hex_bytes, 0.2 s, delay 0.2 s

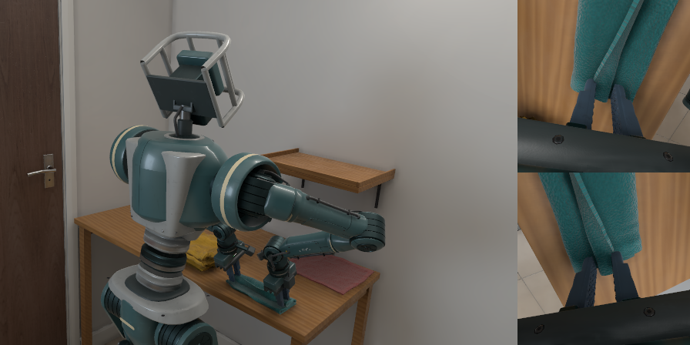R 139 715 1227, 21 94 27, 59 -34 73, 20. L -23 718 1366, 21 94 28, -58 35 -73, 19. Base. Camera 754, 2 24 97, 100 -8 0

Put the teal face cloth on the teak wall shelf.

8027AD7D2883815809D218038587D47778057FFD2A800800800
